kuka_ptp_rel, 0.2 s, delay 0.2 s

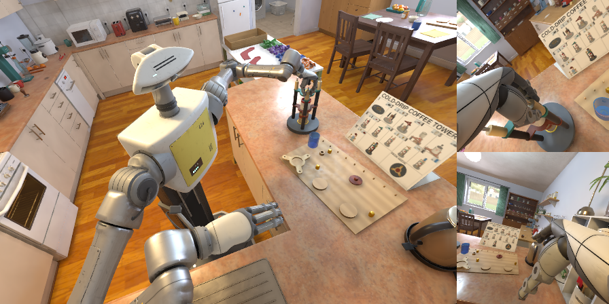R joints 11 70 10 138 -88 46 -158, 411 -167 417, 18 61 -77, 74 43 52, 104, tips 9 -10 133, 25 112 135, 7 113 135, -11 113 131. L joints -39 72 41 126 51 -78 57, 370 681 283, 1 2 -100, -72 -69 -2, 17, tips 16 -33 134, 25 -65 135, 7 -67 135, -11 -46 60. Torso joints 882. Base. Camera 529 -396 927, -40 58 -71, 88 45 -13

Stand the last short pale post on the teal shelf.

L: PTP_REL {A1 -0.11, A2 0.36, A3 1.34, A4 0.10, A5 1.04, A6 -0.84, A7 -0.30}
L: GRIP(31.2)
L: SET_thumb({thumb_x -1.2, thumb_y 8.4, thumb_z 0.0})
L: SET_index({index_x 0.2, index_y -10.7, index_z 0.1})
L: SET_middle({middle_x 0.0, middle_y -9.0, middle_z 0.0})
L: SET_ring({ring_x 0.0, ring_y 1.1, ring_z 3.4})
